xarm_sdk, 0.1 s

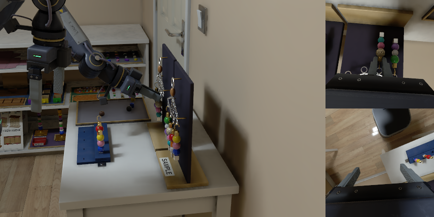R 377 -312 268, -11 2 -99, 30 95 -2, 110. L 667 10 132, 87 0 -50, 1 100 1, 11. Base. Camera 486 -1196 594, 15 91 -38, 99 -16 0
right.set_servo_cartesian([376.7, -311.8, 267.9, -178.9, -6.5, 162.2])
right.set_gripper_position(850)
left.set_servo_cartesian([667.4, 10.2, 131.6, 179.4, 60.0, 179.1])
left.set_gripper_position(86)
base.move(0.0, 0.0, 0.0)

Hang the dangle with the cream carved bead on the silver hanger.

right.set_servo_cartesian([376.6, -312.0, 267.9, -178.9, -6.5, 162.2])
left.set_servo_cartesian([667.3, 9.5, 131.7, 179.4, 60.0, 179.1])
left.set_gripper_position(202)
base.move(0.2, 0.0, 0.0)
